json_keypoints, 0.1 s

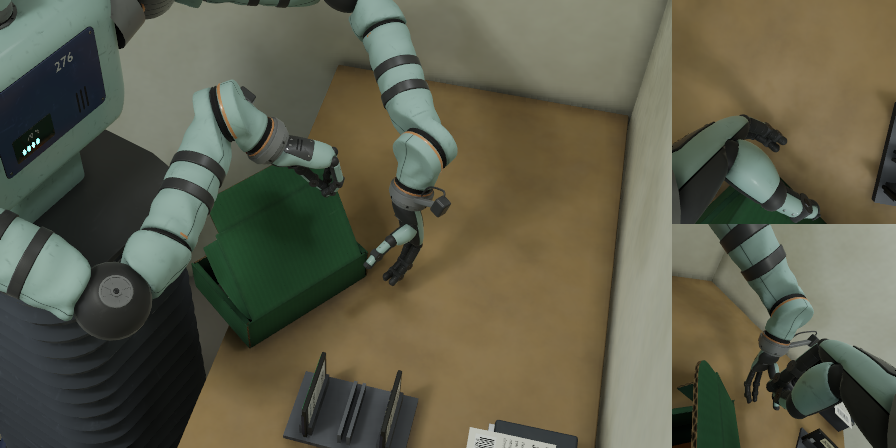R 373 204 220, 11 20 -97, 89 41 18, 0, tips 11 38 101, 20 41 105, 3 41 105. L 470 213 81, -20 -81 -54, -19 -51 84, 70, tips 12 2 104, 18 -80 106, 3 -81 105. Base. Camera 895 -585 1211, -35 56 -75, 84 54 0
{"right": {"points": [360.3, 180.7, 337.2, 364.3, 200.0, 218.4, 382.1, 208.2, 222.0], "thumb": [10.8, 37.7, 100.7], "index": [20.1, 40.6, 105.1], "middle": [2.7, 41.2, 105.0]}, "left": {"points": [494.2, 311.1, 146.5, 461.2, 190.3, 119.2, 478.4, 236.5, 43.4], "thumb": [12.3, 2.5, 104.3], "index": [17.8, -80.2, 105.6], "middle": [3.1, -80.8, 105.0]}, "base": [0.0, 0.0, 0.000]}

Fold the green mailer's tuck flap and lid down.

{"right": {"points": [369.9, 180.7, 337.7, 373.9, 200.1, 218.9, 391.8, 208.3, 222.5], "thumb": [8.9, 35.2, 101.5], "index": [20.3, 41.3, 105.2], "middle": [2.5, 42.6, 105.5]}, "left": {"points": [503.9, 310.9, 146.8, 471.0, 190.1, 119.3, 488.3, 236.3, 43.7], "thumb": [12.4, 2.4, 104.3], "index": [17.7, -80.7, 105.5], "middle": [3.1, -80.7, 105.1]}, "base": [-9.4, 0.0, 0.000]}
